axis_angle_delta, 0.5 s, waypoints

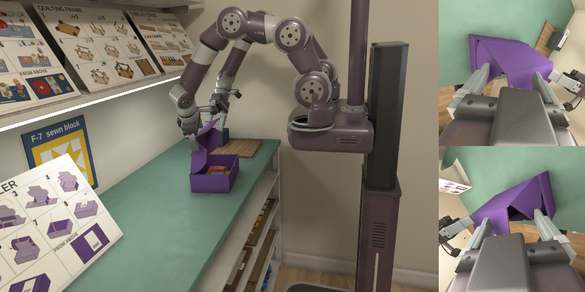R 485 -81 216, 8 60 -79, -11 -79 -61, 93. L 482 102 217, 13 -60 -79, 15 -78 61, 94. Base. Camera -45 1172 561, 36 -88 -31, -93 -36 -8

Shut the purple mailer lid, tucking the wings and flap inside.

right position: -0.2 2.0 -1.1; rotation: 0.77 -0.62 -0.12 0.4; gripper: 9.3
left position: -0.1 -2.0 -1.0; rotation: -0.86 -0.47 0.21 0.3; gripper: 9.3
